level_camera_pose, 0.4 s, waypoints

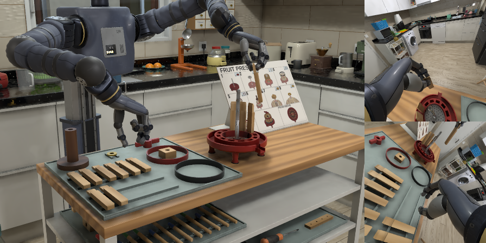R -132 344 1045, 5 100 -5, 83 -2 56, 30, tips 14 24 124, 24 69 125, 7 69 125, -10 40 66, -21 39 60. L 233 187 1335, 2 88 -48, -95 17 27, 3, tips 15 -39 125, 22 -58 123, 4 -57 121, -10 -40 66, -21 -39 59. Base. Camera 499, 0 27 96, 100 0 0
R467586511505600495583498556030t500500500i500500500m500500500r500500500l500500500 L558547584502588452405517527003t500500500i500500500m500500500r500500500l500500500 B500500500

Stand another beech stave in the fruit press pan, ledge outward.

R457598499515597480581500559030i500499500m500499500 L568549591497592462400494494000t500488496i499505498m500504498r500500501l499500500 B501500500
